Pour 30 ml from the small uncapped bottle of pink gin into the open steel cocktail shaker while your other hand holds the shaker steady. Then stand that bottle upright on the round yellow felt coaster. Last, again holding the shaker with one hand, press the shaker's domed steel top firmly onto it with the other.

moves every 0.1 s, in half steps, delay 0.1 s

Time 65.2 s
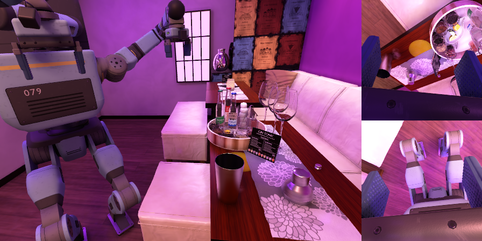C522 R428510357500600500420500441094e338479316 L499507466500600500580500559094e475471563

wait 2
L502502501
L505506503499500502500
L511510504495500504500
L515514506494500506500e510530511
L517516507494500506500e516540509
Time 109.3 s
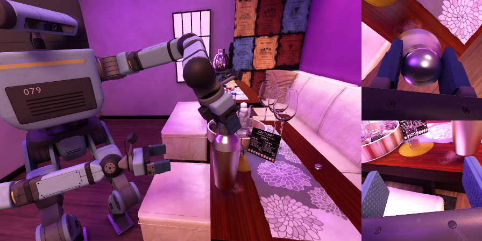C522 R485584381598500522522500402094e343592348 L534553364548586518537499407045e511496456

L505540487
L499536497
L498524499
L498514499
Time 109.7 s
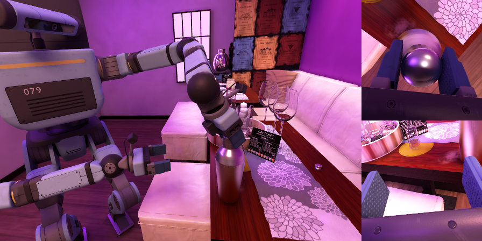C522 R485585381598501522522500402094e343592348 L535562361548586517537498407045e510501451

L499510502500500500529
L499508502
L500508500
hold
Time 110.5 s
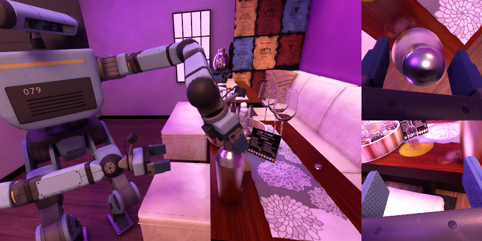C522 R485584381598500522522500402094e343592348 L535563361548586517537498407074e510502451

L500456500
L494440499e496470502
L489434496e493464500
L476430490
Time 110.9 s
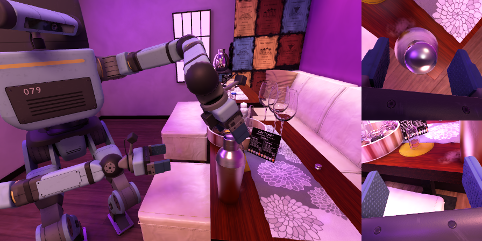C522 R485584381598500522522500402094e343592348 L534553361548586517537498407074e510498452

L466430487
L464438486
L469450486
L482474492
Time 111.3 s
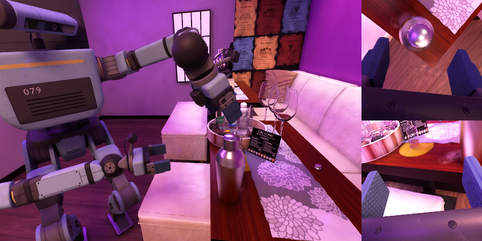C522 R485584381598500522522500402094e343592348 L527539358548586517537498407074e508491450

hold
hold
hold
hold
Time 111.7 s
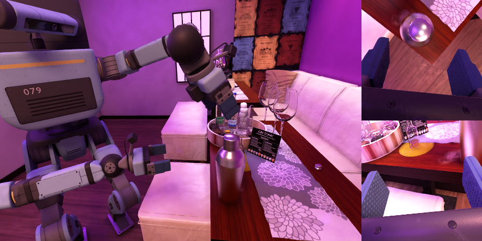C522 R485584381598500522522500402094e343592348 L526537358548586517537498407074e507490449

hold
hold
hold
hold
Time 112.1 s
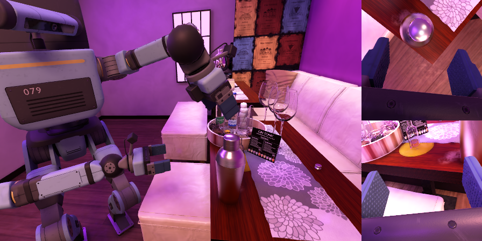C522 R485584381598500522522500402094e343592348 L526537358548586517537498407074e507490449

hold
hold
hold
hold
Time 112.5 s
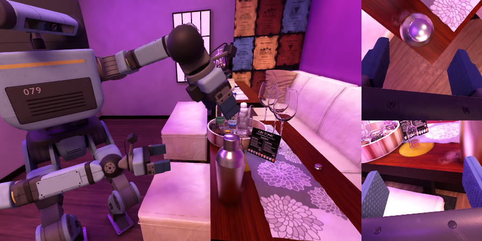C522 R485584381598500522522500402094e343592348 L526537358548586517537498407074e507490449

hold
hold
hold
hold
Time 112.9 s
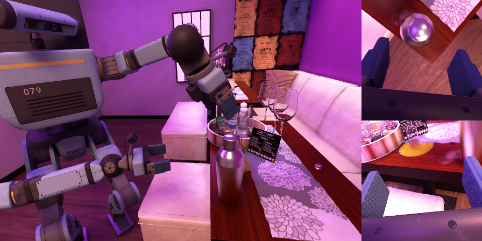C522 R485584381598500522522500402094e343592348 L526537358548586517537498407074e507490449

done
